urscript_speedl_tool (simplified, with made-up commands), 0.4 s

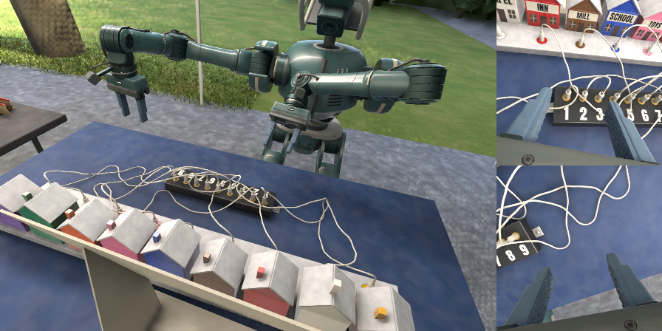R -316 381 706, 1 100 1, -90 0 45, 60. L 114 404 619, -35 62 -70, -89 0 45, 60. Base. Camera 597, 4 62 79, 100 -7 0

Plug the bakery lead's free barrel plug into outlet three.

right: speedl(in_tool([0.000, 0.000, 0.000, 0.00, 0.00, 0.00]), a=5)
right: rq_move(116)
left: speedl(in_tool([0.002, -0.102, -0.062, 0.01, -0.01, 0.00]), a=5)
left: rq_move(116)
set_base([0.000, 0.000, 0.000])
